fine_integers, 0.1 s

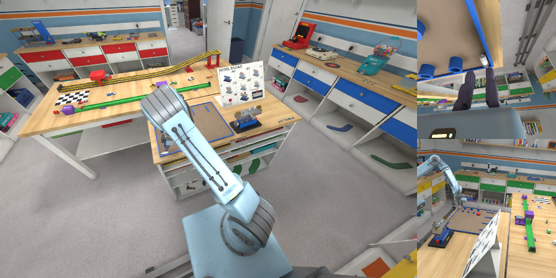R 562 209 56, 1 42 -91, -100 3 1, 21. Base. Camera 13 157 696, 62 -24 -75, -35 -93 0
56159,20851,5612,-19491,20141,4356,2082,0,0,0

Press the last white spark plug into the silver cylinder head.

56237,21040,5513,-19719,19940,4365,2082,-1,-12,2
